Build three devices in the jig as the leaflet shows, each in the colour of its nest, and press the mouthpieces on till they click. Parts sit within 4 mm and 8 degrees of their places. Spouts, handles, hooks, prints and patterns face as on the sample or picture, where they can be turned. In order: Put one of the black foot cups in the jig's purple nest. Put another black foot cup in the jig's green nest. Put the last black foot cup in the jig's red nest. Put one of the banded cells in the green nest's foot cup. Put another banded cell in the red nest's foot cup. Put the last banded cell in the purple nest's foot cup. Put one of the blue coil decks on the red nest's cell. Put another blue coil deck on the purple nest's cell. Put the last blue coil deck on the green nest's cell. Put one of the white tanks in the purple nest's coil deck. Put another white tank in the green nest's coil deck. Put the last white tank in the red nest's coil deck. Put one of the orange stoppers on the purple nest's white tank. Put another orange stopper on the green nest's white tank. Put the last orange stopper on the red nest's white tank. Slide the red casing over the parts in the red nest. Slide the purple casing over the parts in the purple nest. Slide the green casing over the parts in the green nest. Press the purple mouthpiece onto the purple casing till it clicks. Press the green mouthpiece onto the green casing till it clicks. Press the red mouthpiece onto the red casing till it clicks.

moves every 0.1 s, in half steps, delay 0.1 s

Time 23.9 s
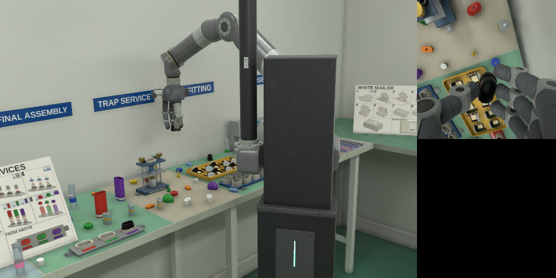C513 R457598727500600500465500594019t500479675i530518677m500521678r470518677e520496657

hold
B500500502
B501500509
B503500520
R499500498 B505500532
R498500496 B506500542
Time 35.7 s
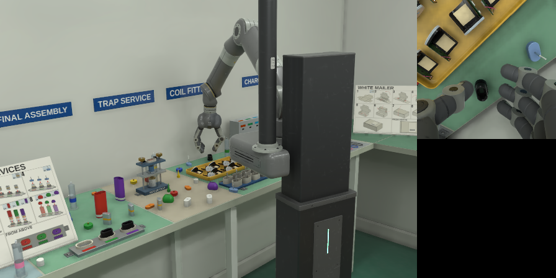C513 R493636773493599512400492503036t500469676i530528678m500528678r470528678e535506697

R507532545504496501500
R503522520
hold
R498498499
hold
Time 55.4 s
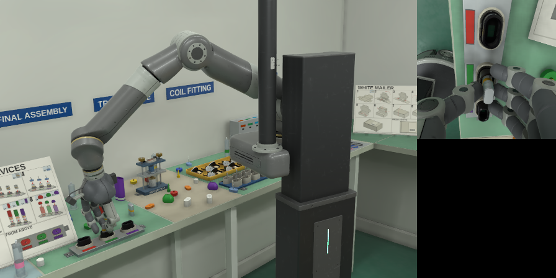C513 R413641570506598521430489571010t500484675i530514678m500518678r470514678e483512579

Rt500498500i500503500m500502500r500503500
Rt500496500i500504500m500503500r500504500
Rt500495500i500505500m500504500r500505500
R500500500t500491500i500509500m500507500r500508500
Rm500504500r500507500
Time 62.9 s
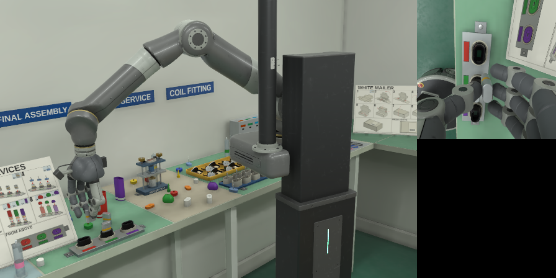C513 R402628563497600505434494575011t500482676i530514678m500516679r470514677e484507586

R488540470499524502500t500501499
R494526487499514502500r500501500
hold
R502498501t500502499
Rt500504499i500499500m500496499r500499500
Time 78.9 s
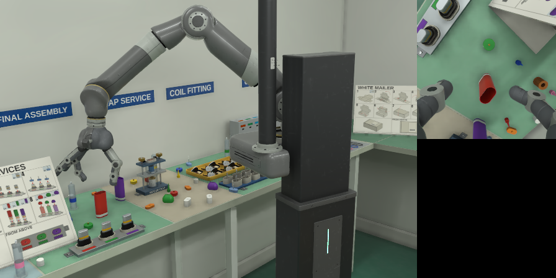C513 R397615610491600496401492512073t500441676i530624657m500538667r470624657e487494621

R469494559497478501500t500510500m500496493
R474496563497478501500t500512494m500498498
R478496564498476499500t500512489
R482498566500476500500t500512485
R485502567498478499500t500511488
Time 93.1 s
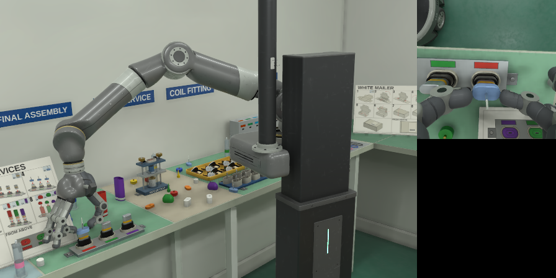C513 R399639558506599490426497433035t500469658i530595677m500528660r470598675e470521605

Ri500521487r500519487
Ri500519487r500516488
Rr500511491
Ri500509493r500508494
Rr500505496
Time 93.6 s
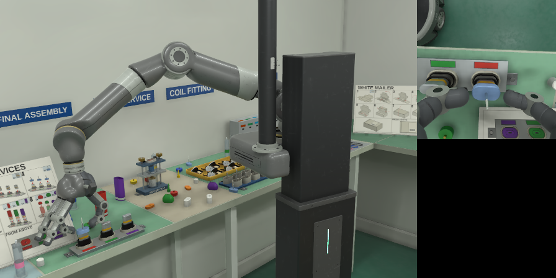C513 R398639558506599489426497433044t500465658i530621660m500533660r470621660e470521605

hold
Ri500502498
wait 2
R502484501i500503497
R502460501
R503434510499500502500
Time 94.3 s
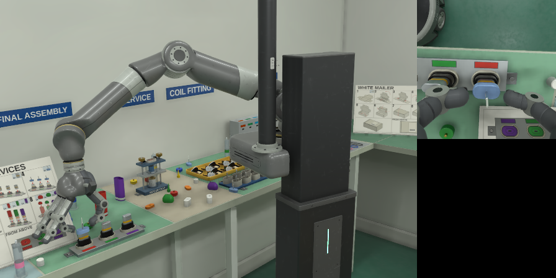C513 R399635558506599489426497433044t500465658i530622659m500533660r470625657e472519605

R509420522i500504496
R517420547502502501500
R526434572502502501500
R532448591502502501500
R534454596502504501500
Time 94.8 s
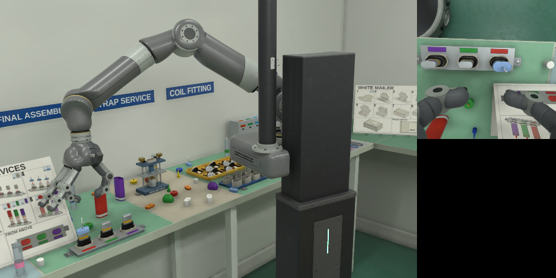C513 R403618571504599490426496433044t500465658i530622659m500533660r470625657e479505612

R534460596504504501500
R534466596504502501500
R536472599502502501500
R535476601502502501500
R536480603504502501500
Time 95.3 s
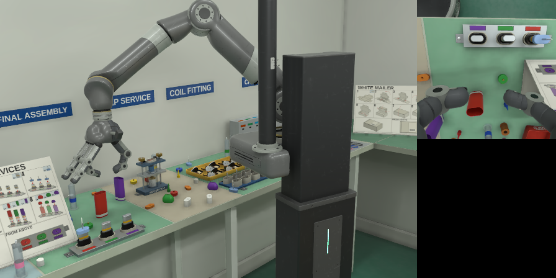C513 R413607601501600492424495435044t500465658i530622659m500533660r470625657e495487628

R535484601504502501500
R537488601504504501500
R536490603
R536492603502502501500
R536494603504502501500
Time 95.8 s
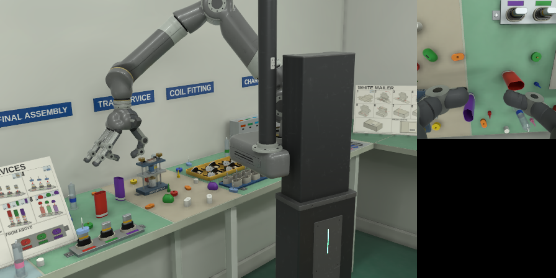C513 R423604629498600494422495437044t500465658i530622659m500533660r470625657e506480637

R536496603504504501500e532486518
R536498603504504501500
R536500603504502501500
R536500603504502501500
R536500603504502501500
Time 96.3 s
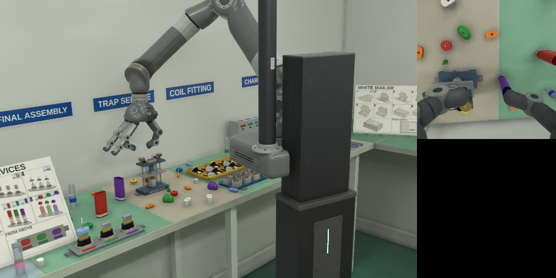C513 R432603655496600497421495439044t500465658i530622659m500533660r470625657e513477643

R536500603504504501500
R536502603
R536504603504502501500
R536506603503502503500
R537508601503504503500
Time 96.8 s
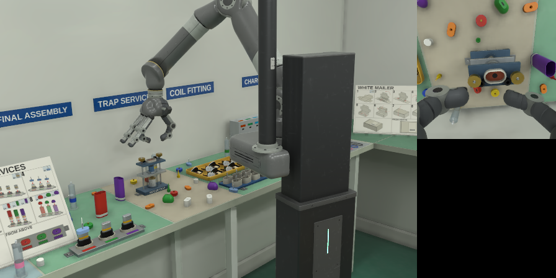C513 R443604686494600499420495441044t500465658i530622659m500533660r470625657e520478653

R536510603
R534514603504502501500
R535520601504504501500
R535522601503504503500
R535528599503502503500
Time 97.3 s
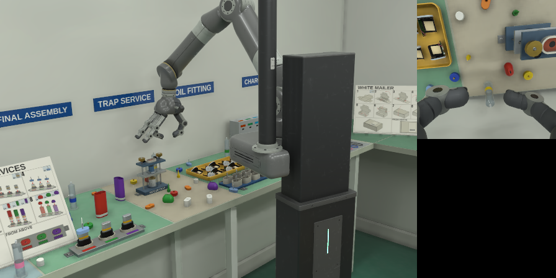C513 R451608711493600502418495443044t500465658i530622659m500533660r470625657e522481662

R536534597506502502500
R533542594506504502500
R532548591503504503500
R531554589503502503500
R530560586505502504500
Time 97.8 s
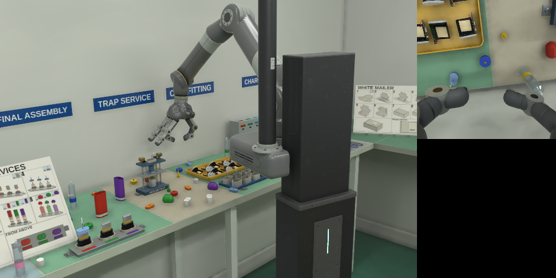C513 R462621740490599504417494445044t500465658i530622659m500533660r470625657e524493680

R527564581
R527566576504502501500
R522564562504504501500
R512560537503502503500
R506540517
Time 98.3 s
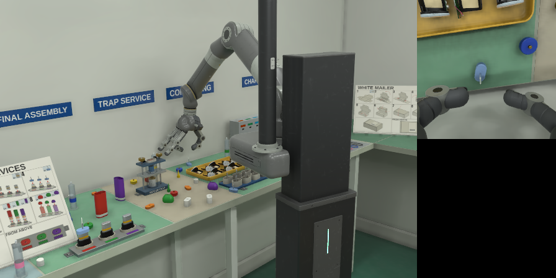C513 R468639758488599506416494446044t500465658i530622659m500533660r470625657e524508693

R502516505
hold
hold
Rt500503500i500503498m500499500
Rt500507500m500495500
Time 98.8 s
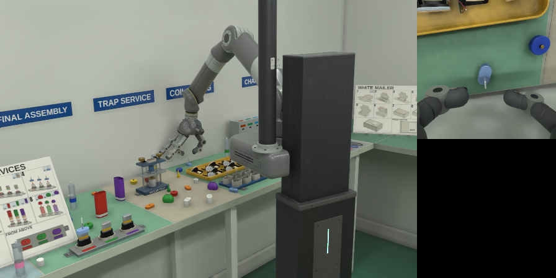C513 R468641759488599507416494446044t500465658i530623659m500533660r470625657e524509694

hold
Rt500505500m500495500
Rt500503500m500495500
Rt500503500m500496500
Rt500499499m500499499
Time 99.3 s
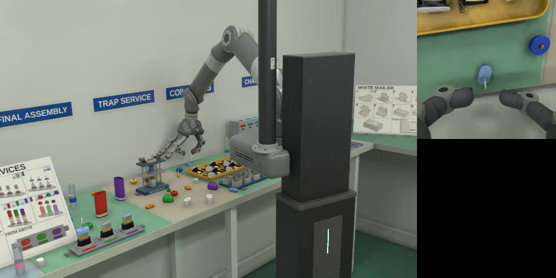C513 R468641759488599507416494446030t500472658i530625657m500525660r470625657e524509694

Rt500501499i500497503m500496498r500498502
Rt500499500i500500501m500499500r500500499
Rt500501499i500498502m500496499r500499501
Rt500499500i500501499m500501501r500501499
R500510500t500502500i500500499m500498500r500502498
R500524500i500503497m500502501r500503497
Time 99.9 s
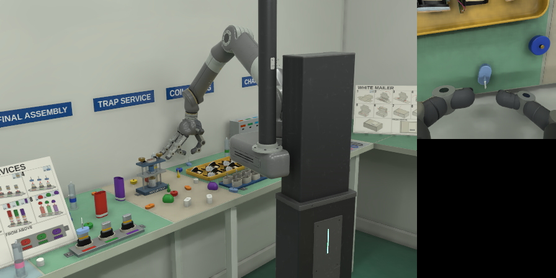C513 R468641759488599507416494446026t500472657i530622659m500522659r470622659e524509694

R501538498i500504496
R501544498502500501500i500503497r500504496
R500542500i500503497
R500534500
R500520500i500503497
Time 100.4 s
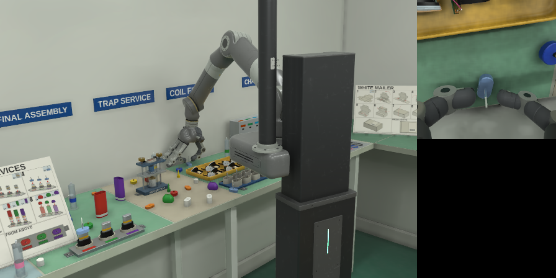C513 R468651759488599508416494446027t500474658i530620661m500524660r470622659e522516697

R500506500
Ri500503497
Ri500503497
Ri500506495m500499500r500503497
R500500500t500505500m500495500
hold
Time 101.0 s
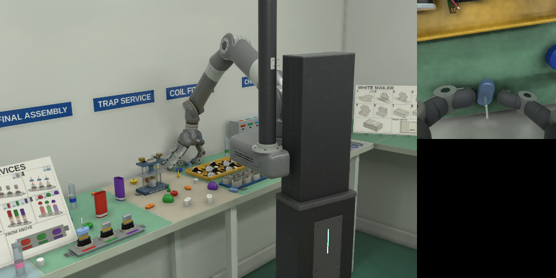C513 R468653759488599508416494446026t500474658i530618663m500524660r470622660e522517698

Rm500495500r500503497
Rt500503500m500495500
Rt500503500
Rt500498500m500499500
Rt500500499i500499500m500498498r500503497
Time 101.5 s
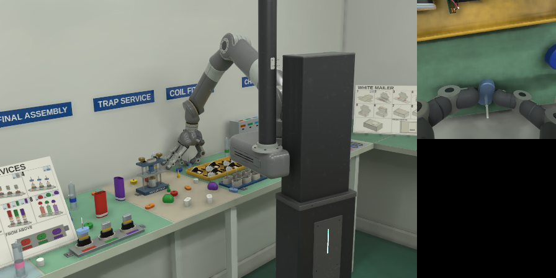C513 R468653759488599508416494446015t500479658i530624657m500518660r470621661e522517698

Rt500501498i500497503m500496497r500500499
R501484498500502500500i500495504m500496498r500498501
R502456494500506500500t500503499i500492506m500496499r500498502
R507430477500514500500i500492506m500496499r500499500
R512418456500524500500t500504499i500492506m500495499r500499500
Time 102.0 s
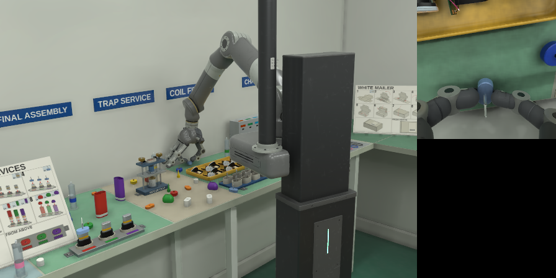C513 R468647758488599509414494449014t500479657i530617663m500516659r470614666e523509694

R516416440498530499500i500492505m500494498r500498501e496414430
R516418434498532499500t500505498i500492505m500493497r500499501e497416424
R516420429499532497500i500492505m500492497r500501500e504420420
R516422425499532497500i500492505r500501499e508426417
R509428418498532499500t500505498i500492505
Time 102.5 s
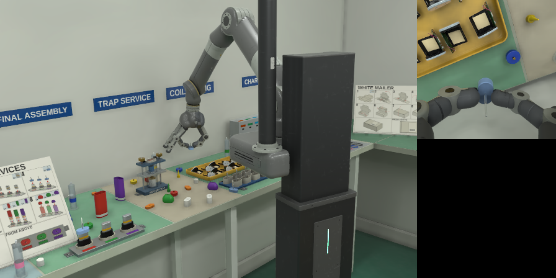C513 R473624740491599512403494476013t500479658i530606670m500516660r470609670e524487673

R501436413498532499500i500492504m500492496r500497502
R488446408499532497500i500494503r500495503
R476456404499532497500i500495502m500493496
R467468400498532499500t500504498m500494497
R462478402498532499500r500497501
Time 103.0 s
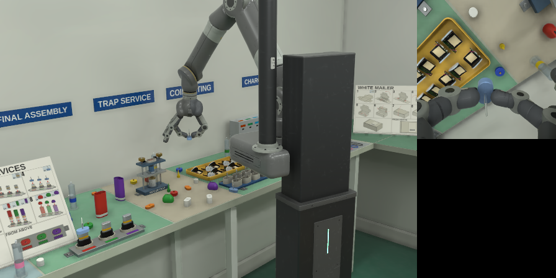C513 R470609716494599514400493506013t500479658i530596676m500516660r470604672e525474651

R455486404498532499500
R449494404498532499500i500501500r500498501
R443498406498532499500i500502499m500495497r500497501
R443500408498532499500
R437500412498530499500i500502499
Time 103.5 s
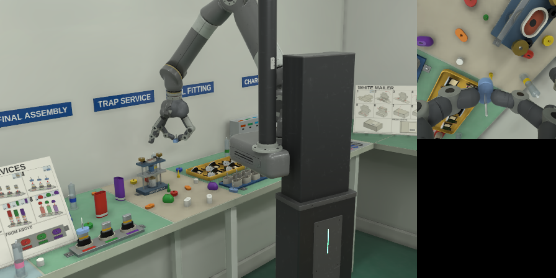C513 R457606689499599515407494536013t500479658i530596676m500516660r470600674e519473638

R431500416500530500500
R424500422500532500500
R420502429498532499500i500499500m500494497r500498501
R410502443500532500500i500498501r500497501
R403502457499530502500i500497501
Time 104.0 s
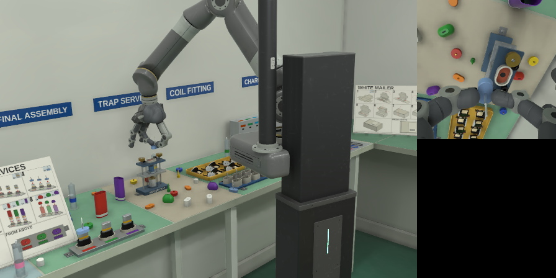C513 R436606668504599514422495563013t500479658i530597675m500516660r470598675e505479630

R402512465499530502500r500498501
R405526473499530502500r500499501
R426540481499526502500
R457550490499522502500
R482540496499514502500
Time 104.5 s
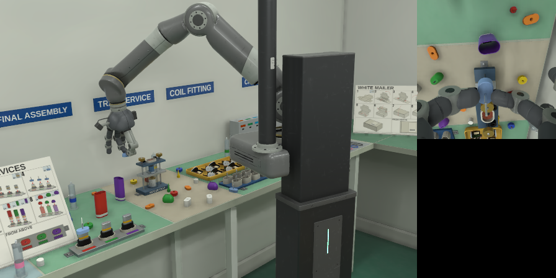C513 R413613660508599512442495581013t500479658i530595676m500516660r470595676e488494628

hold
hold
hold
R502500501
B499500502
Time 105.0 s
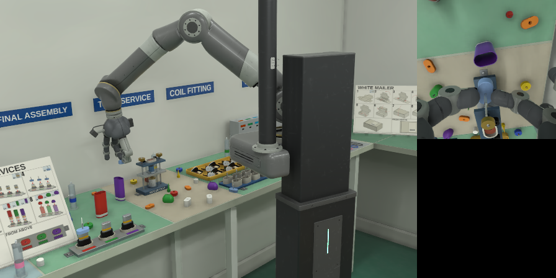C513 R412617659508599512446494584013t500479658i530595676m500516660r470595676e486495628

R500500500502500501500 B491500511
B476499528
B462499545
R501496487 B453498556
B450497561
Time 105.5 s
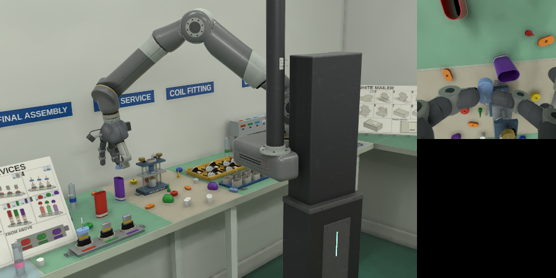C513 R412617639507599512439494579013t500479658i530595676m500516660r470595676e489495614

B451497559
B458498549
B470499535
R500500507 B485499517
hold
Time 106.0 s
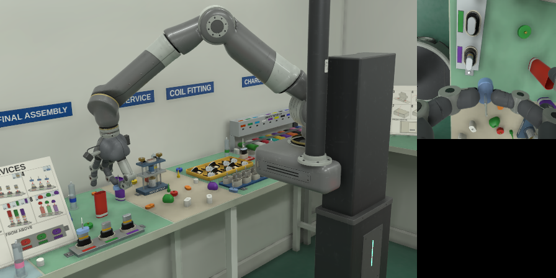C513 R422617586503599515424493565013t500479658i530595676m500516660r470595676e503495577

R497502508
hold
hold
hold
R502500501
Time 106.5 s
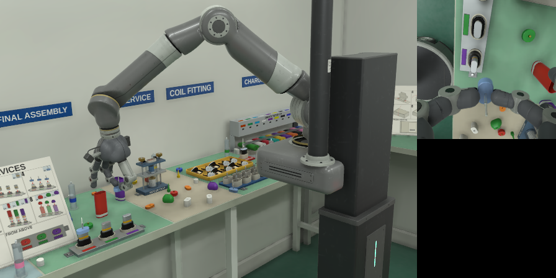C513 R422617586504599514424494565013t500479658i530595676m500516660r470595676e503495577

hold
hold
R506514499500502500500 B500500500
R514532498500506500500
R521552496500510500500
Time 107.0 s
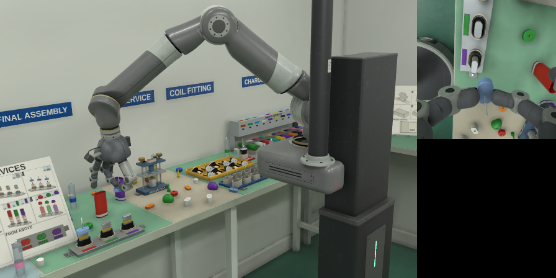C513 R423619586504599514425494566013t500479658i530595676m500516660r470595676e502496577

R522562494498512499500
R518562496498510499500
R514550498500508500500
R508528499
R503508500500502500500
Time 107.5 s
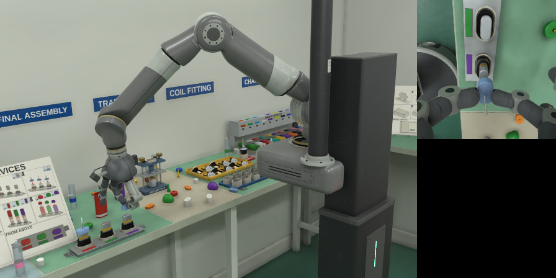C513 R428634585506599513432494573013t500479658i530595676m500516660r470595676e498501575

hold
hold
R495500496
R493502492
R495508494
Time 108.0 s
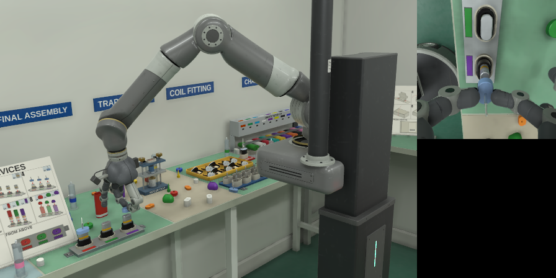C513 R427634585506599513432494573013t500479658i530595676m500516660r470595676e498501575

R498512499
R500514500
R500512500
R500512500
R502512501
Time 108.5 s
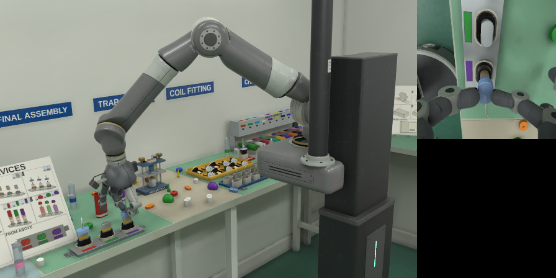C513 R426638584506599513432494573013t500479658i530595676m500516660r470595676e496504575

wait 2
R500500500
hold
Rt500503498m500495497
Rt500501499m500498499
Rt500499500m500501500
Rt500498500m500502500
Rt500496500m500504500
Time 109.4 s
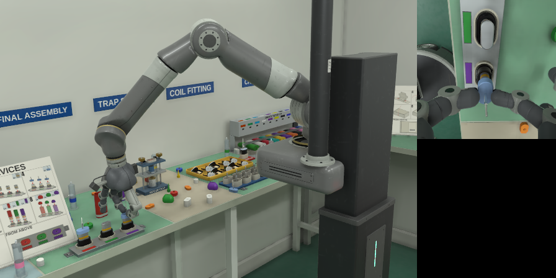C513 R426639585506599513432494573014t500478658i530595676m500516660r470595676e496504575

Rt500493500i500507497m500508500r500507497
Rt500493500i500518490m500510500r500517491
Ri500520489r500520488
Ri500519487r500519486
Ri500513490r500512491
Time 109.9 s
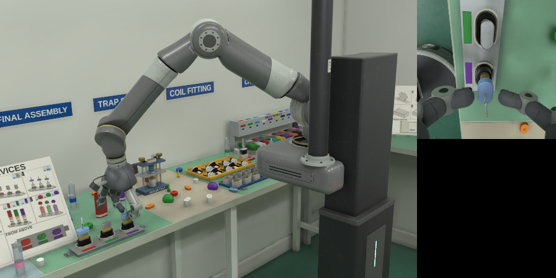C513 R426639585506599513432494573031t500472658i530612667m500526660r470612667e496504575

Ri500509493r500510492
Ri500506495
hold
hold
R500496500i500501499r500501499
R500476500
